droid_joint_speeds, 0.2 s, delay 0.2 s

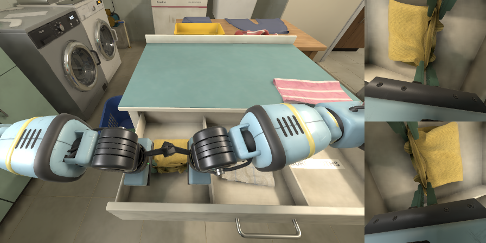R joints 122 24 -102 122 -118 74 12, 443 -23 708, 27 17 -95, 96 -1 27, 9. L joints 113 37 -92 129 59 -81 1, 441 92 709, 27 -15 -95, -96 2 -28, 8. Torso joints 252. Base. Head 0 48. Camera 239 0 1149, 67 0 -74, 0 -100 0

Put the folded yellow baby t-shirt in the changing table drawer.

[-0.01, 0.01, 0.06, -0.06, 0.24, -0.02, -0.10, 0.56, 0.00, 0.00, 0.05, -0.07, 0.26, 0.00, -0.09, 0.57, 0.000, 0.000, 0.000, 0.00, 0.00, 0.00]
